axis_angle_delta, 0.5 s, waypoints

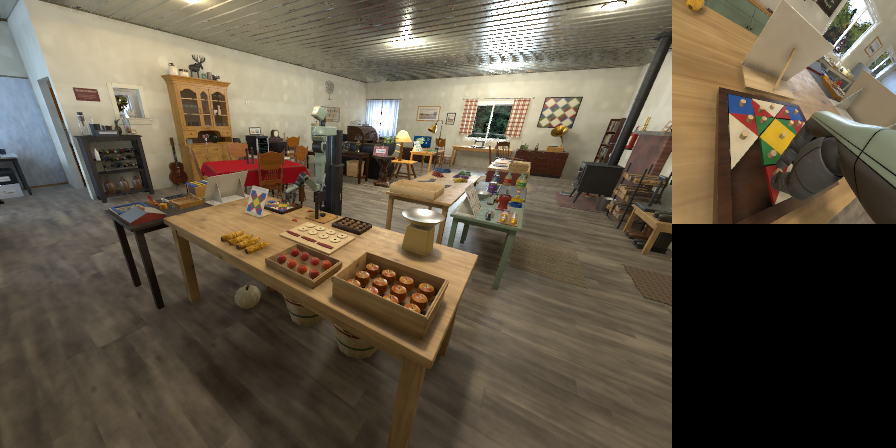R 458 -20 48, 1 0 -100, 75 -66 1, 1, tips 19 40 149, 22 67 152, 8 53 80, -14 50 71. Base. Camera 2026 1592 756, -76 -53 -38, -58 81 3

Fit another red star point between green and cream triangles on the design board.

position: 0.0 0.0 0.2; gripper: 0.9; thumb: 0.1 -0.5 0.0; index: -0.1 1.0 0.0; middle: 0.0 0.0 0.1; ring: 0.0 -0.1 0.1
base: 0.0 0.0 0.0
